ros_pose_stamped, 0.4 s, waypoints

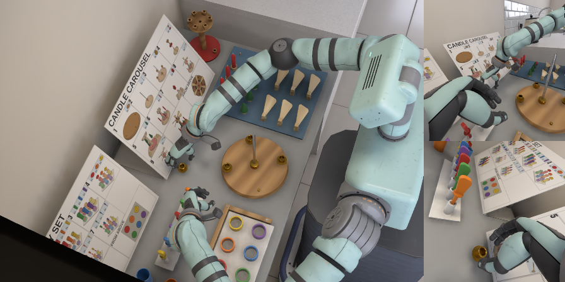R 570 66 860, -2 0 -100, 70 72 -1, 36, tips 13 15 105, 18 64 105, 4 64 105. L 424 199 990, -34 -51 -79, -84 55 1, 16, tips 13 -25 105, 18 -54 105, 3 -53 105. Base. Camera 105 699 2453, 23 -41 -89, -93 -35 -8
right_pose: {position: {x: 0.5699, y: 0.0656, z: 0.8603}, orientation: {x: -0.375, y: -0.927, z: 0.003, w: 0.009}}
right_gripper: {position: 0.0364}
right_thumb: {thumb_x: 0.0130, thumb_y: 0.0147, thumb_z: 0.1047}
right_index: {index_x: 0.0178, index_y: 0.0636, index_z: 0.1054}
right_middle: {middle_x: 0.0036, middle_y: 0.0637, middle_z: 0.1050}
left_pose: {position: {x: 0.4242, y: 0.1995, z: 0.9904}, orientation: {x: 0.452, y: -0.831, z: 0.152, w: 0.287}}
left_gripper: {position: 0.0162}
left_thumb: {thumb_x: 0.0128, thumb_y: -0.0248, thumb_z: 0.1048}
left_index: {index_x: 0.0177, index_y: -0.0537, index_z: 0.1053}
left_middle: {middle_x: 0.0033, middle_y: -0.0535, middle_z: 0.1050}
base: {forward: 0.0000, left: 0.0000, turn_left: 0.000}

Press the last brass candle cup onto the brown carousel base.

right_pose: {position: {x: 0.5759, y: 0.0671, z: 0.8477}, orientation: {x: -0.384, y: -0.923, z: 0.001, w: 0.001}}
right_thumb: {thumb_x: 0.0131, thumb_y: 0.0141, thumb_z: 0.1047}
right_index: {index_x: 0.0180, index_y: 0.0637, index_z: 0.1055}
right_middle: {middle_x: 0.0037, middle_y: 0.0638, middle_z: 0.1050}
left_pose: {position: {x: 0.4240, y: 0.1985, z: 0.9906}, orientation: {x: 0.452, y: -0.831, z: 0.152, w: 0.286}}
left_gripper: {position: 0.0166}
left_index: {index_x: 0.0177, index_y: -0.0531, index_z: 0.1058}
left_middle: {middle_x: 0.0033, middle_y: -0.0534, middle_z: 0.1049}
base: {forward: 0.0001, left: 0.0000, turn_left: 0.000}
